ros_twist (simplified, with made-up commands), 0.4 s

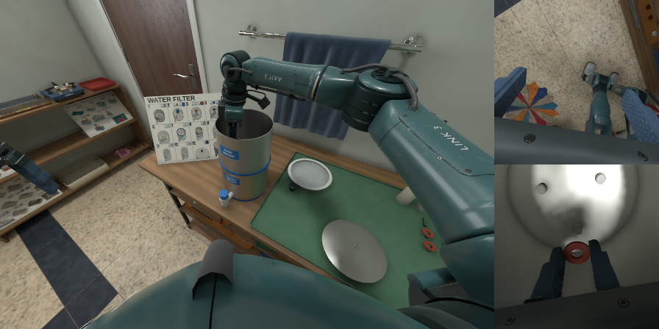R 569 -28 240, 2 10 -99, -100 10 -1, 29. L 351 398 304, 1 0 -100, 18 -98 0, 110. Base. Head -8 45. Camera 110 -11 563, 70 -10 -70, -14 -99 0

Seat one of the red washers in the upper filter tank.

right_twist: {linear: {x: -0.005, y: -0.001, z: -0.050}, angular: {x: 0.00, y: 0.00, z: 0.00}}
right_gripper: {position: 0.000}
left_twist: {linear: {x: 0.000, y: 0.000, z: 0.000}, angular: {x: 0.00, y: 0.00, z: 0.00}}
left_gripper: {position: 0.110}
cmd_vel: {linear: {x: 0.000, y: 0.000}, angular: {z: 0.000}}
head: {pan: 0.00, tilt: 0.00}
